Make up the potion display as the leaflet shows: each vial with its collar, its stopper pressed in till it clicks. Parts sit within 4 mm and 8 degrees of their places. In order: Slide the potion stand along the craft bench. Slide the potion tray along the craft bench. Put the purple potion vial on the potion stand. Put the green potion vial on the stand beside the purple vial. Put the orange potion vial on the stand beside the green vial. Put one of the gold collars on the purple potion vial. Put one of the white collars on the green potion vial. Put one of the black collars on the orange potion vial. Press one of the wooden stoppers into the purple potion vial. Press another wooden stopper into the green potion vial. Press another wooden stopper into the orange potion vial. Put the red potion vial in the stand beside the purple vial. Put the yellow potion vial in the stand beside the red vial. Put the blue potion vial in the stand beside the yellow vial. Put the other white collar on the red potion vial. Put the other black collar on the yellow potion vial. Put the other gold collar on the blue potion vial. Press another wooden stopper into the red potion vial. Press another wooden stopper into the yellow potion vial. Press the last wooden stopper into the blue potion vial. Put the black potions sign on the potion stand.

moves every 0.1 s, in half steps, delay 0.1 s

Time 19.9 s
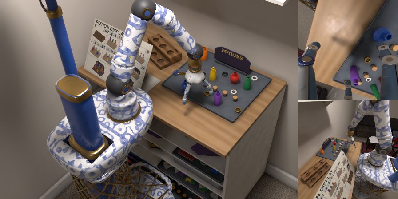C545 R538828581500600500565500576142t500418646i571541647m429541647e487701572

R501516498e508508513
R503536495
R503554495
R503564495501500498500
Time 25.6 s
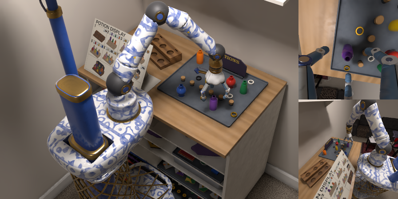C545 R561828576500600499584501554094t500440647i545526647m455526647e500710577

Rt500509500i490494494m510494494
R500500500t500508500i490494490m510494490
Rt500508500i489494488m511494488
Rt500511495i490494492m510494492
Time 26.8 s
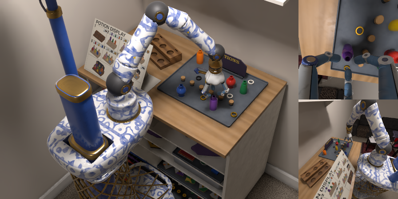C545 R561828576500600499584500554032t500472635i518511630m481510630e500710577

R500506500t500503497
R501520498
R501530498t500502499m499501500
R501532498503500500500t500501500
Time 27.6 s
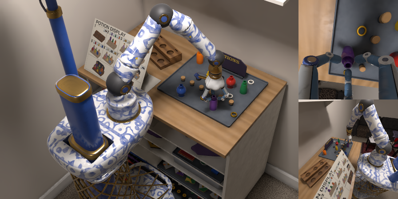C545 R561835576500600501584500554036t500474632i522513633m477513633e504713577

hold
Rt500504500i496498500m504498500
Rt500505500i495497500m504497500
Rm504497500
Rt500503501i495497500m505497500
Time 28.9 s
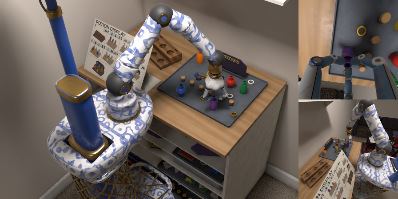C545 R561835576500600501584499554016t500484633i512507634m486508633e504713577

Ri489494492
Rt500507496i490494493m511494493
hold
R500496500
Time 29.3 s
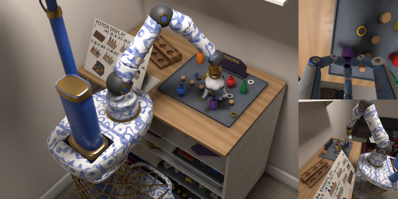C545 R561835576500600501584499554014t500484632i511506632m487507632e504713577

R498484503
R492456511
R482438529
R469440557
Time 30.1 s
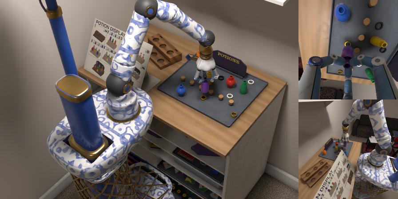C545 R551820595501600500584499554014t500484632i511506632m487507632e490705580

R448486598
R448490598
R448492598e470506535
R448494598502500501500e471510538
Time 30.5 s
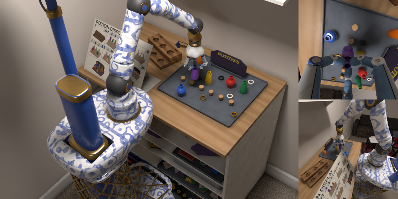C545 R540817616501600501584499554014t500484632i511506632m487507632e482704585

R448494601
R449496599
R448498598
R448498598
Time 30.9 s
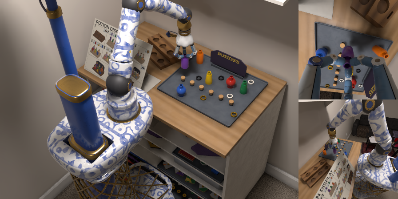C545 R530816637501600501584499554014t500484632i511506632m487507632e476707593

R449498596503500500500
R449498596
R448498598
R448498598i491494494
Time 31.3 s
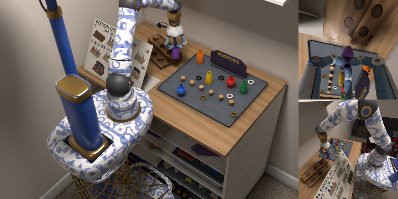C545 R519816658501600501584499554014t500484632i511506632m487507632e472712602

R448500598
R448500598504500501500
R449500596
R449500596
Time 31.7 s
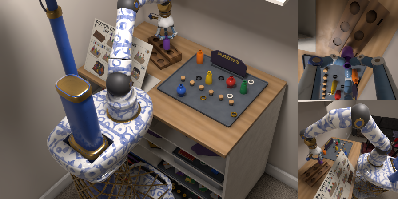C545 R508816680501600502584498554013t500484632i511506632m487507632e468721612

R449502599
R451504597
R455506588
R466514565
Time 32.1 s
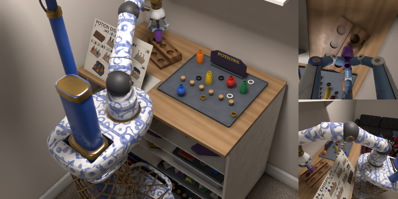C545 R497817700501600502584498554013t500484632i511506632m487507632e467736623

R481516541
hold
R499502504
R500498500503500500500
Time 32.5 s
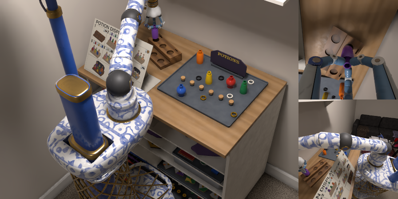C545 R493819708501600502584498554013t500484632i511506632m487507632e468749629

hold
hold
R501500498
R502504501
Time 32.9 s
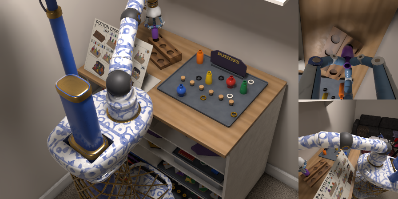C545 R493819708501600503584497554013t500484632i511506632m487507632e468748628

R502508501
R502510501
R502508501
R502508504
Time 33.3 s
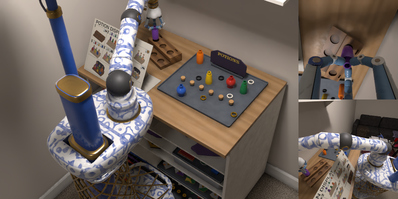C545 R493821708501600503584497554013t500484632i511506632m487507632e468749629

R502510504m510493492
R502510501
R500508500
R500508500
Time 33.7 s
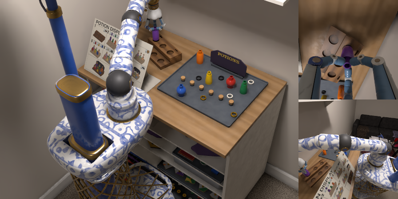C545 R494823709501600503584497554013t500484632i511506632m487507632e469751629

R500510500
R500510500
R500510500
R500510500
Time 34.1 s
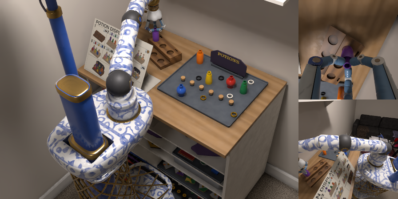C545 R494826709501600503584497554013t500484632i511506632m487507632e469752629

R500508500
R500508500
R500508500
hold
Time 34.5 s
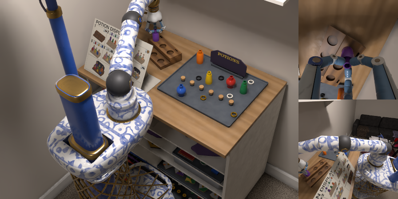C545 R494828709501600503584497554013t500484632i511506632m487507632e469753630

R501498498
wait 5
Rt500504498i495497497m506496496
R500496500t500501500i499500500m501500500
Rt500499500i501500500m499500500
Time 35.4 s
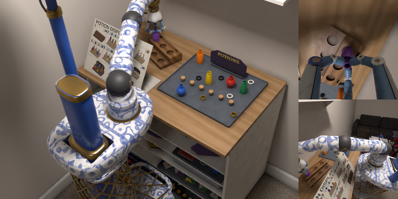C545 R494828709501600503584497554014t500483632i511506632m487507632e469753630

R500496500t500498500i501501500m499501500
R500496500t500498499i502501499m498501499
R500494500t500497499i502501499m498501499
R500484497t500493500i509505500m493504500
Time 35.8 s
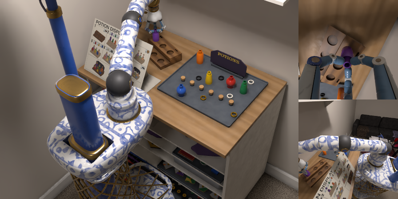C545 R494827709501600503584497554018t500481633i513507633m485508633e469753630

R505474493i509505500m493504500
R525472476
R548474453m497502500
R565482436i501501500
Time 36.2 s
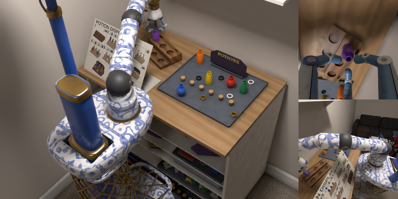C545 R496823707501600503584497554034t500475632i521512632m479512632e469748628

R574490427
R579496423497498500500
R579498423
R579498423
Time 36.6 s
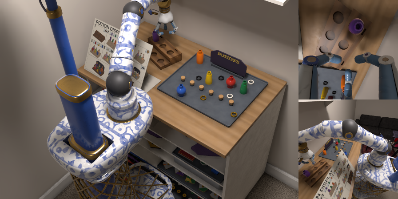C545 R511820692501600504584498554036t500474633i522512632m478513632e473734620

R577498422
R577498422
R579498423
R579498423497502500500
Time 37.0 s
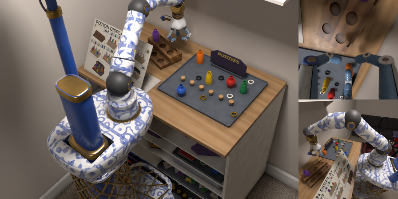C545 R527820675500600503584498554036t500474633i522512632m478513632e480726613

R579500423
R578500425
R579500423498500499500e533496477
R579500423
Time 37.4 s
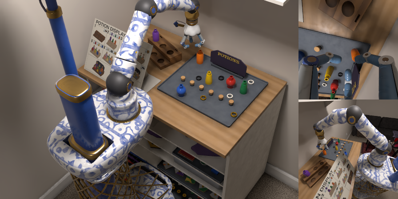C545 R544820659500600503584499554036t500474633i522512632m478513632e489723606

R578500425
R579502423
R577502422497500500500
R577504422
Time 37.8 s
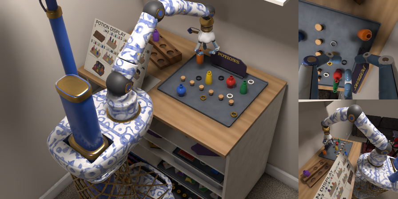C545 R561820643500600502584499554036t500474633i522512632m478513632e497724601

R578504425
R578506425
R579508423498500499500
R579510423
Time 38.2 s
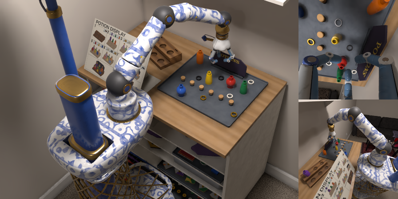C545 R577821626499600501584500554036t500474633i522512632m478513632e508728595

R578512425
R575520426
R571526428
R557534444498500499500
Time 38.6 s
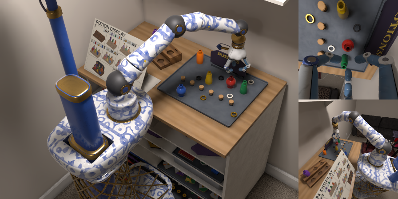C545 R594824610499600501584500554036t500474633i522512632m478513632e519736587

R536536467
R518524486
hold
hold
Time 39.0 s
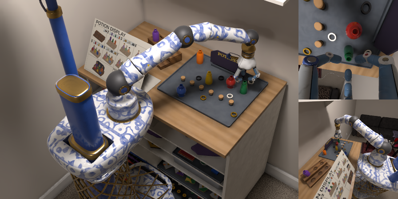C545 R602831601499600500584501554036t500474633i522512632m478513632e526745583

hold
R504508501501502498500
R507518500
R504526501500502497500
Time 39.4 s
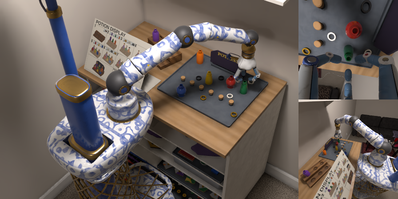C545 R603831601500600500584500554036t500474633i522512632m478513632e526745583

R503528500
R502526501
R500520500
R500510500
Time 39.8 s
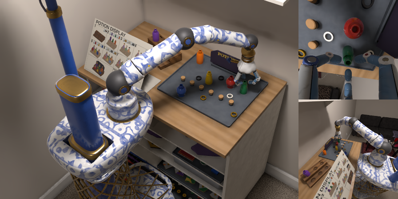C545 R603837601501600500585499553036t500474633i522512632m478513632e527748583

hold
hold
Rt500503500i498499500m502499500
Rt500506500i496498500m504498500
Ri496498500
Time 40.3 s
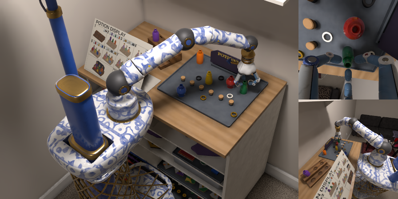C545 R604838601501600500585499553034t500476633i522512632m478512632e527749583

Rt500504500i496498500m504498500
Rt500503500i496498500m504498500
Rt500503500i496498500m504498500
Rt500503500i496498500m504497500
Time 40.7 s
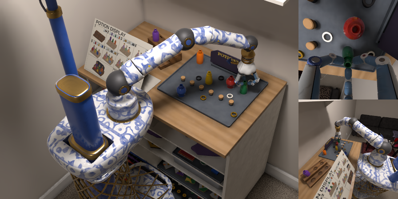C545 R604838601501600500585499553023t500481633i517510632m483510632e527748583

Rt500504500i496498500m504497500
Rt500504500i496498500m504497500
Rt500499500i499500500m501500500
Rt500502498i496498497m504498497
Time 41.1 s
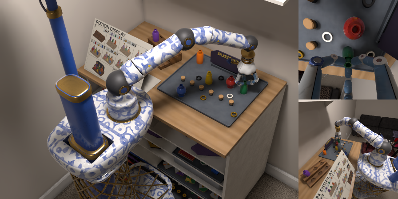C545 R603838601501600500585499553016t500484633i514508633m486508633e527748583

Rt500505496i492495494m508495494
Rt500508495i490494492m510494492
hold
Ri491495494
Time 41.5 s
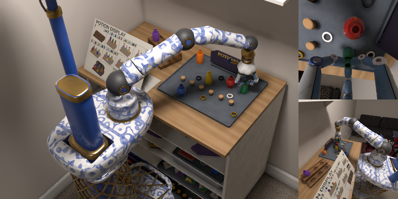C545 R604838601501600500585499553014t500484632i512507631m487507632e527749583

R500496500m509495494
R500490500
R496464502
R490436507
R471422524
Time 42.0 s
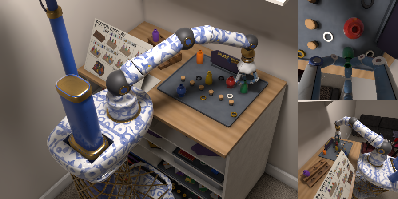C545 R603835602501600500585499553014t500484632i512507631m487507632e527747583

R454424541
R439436555e448442532
R429450562500500503500
R424464569
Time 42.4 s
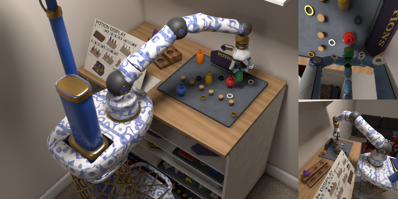C545 R595820609502600500585498553014t500485632i512507631m487507632e518734587

R423472570
R423480570
R420484571
R419488573
